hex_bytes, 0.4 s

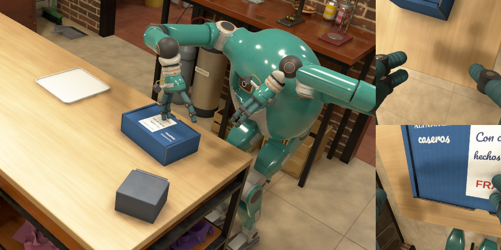R 92 797 1277, 29 91 -30, -63 42 66, 122, tips 0 -70 146, 12 68 147, -12 69 147. L 288 750 1232, -50 86 -8, 44 33 83, 70, tips 0 44 144, 12 -43 145, -12 -43 145. Base. Camera 1716, 8 54 84, 99 -15 0

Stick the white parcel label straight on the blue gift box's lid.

7FB95A71080080080007880080080080080080080080080080080080080080080072C800800800800800800800800800800800800
